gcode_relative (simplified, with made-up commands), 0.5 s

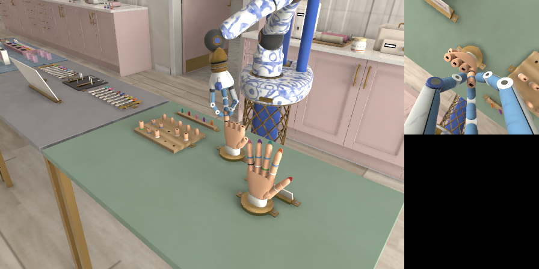R 520 -61 166, 8 23 -97, -28 -93 -24, 21, tips 0 -19 146, 15 9 146, -17 9 146. Base. Camera 1475 207 622, -82 -31 -49, -36 93 2

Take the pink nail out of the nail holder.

G91 G1 X-1.1 Y-3.5 Z12.5 A0.0 B0.0 C0.0 S24.5
M100 (thumb) 0.0 -1.1 0.0
M100 (index) 1.7 1.1 -0.1
M100 (middle) 0.5 1.0 0.0
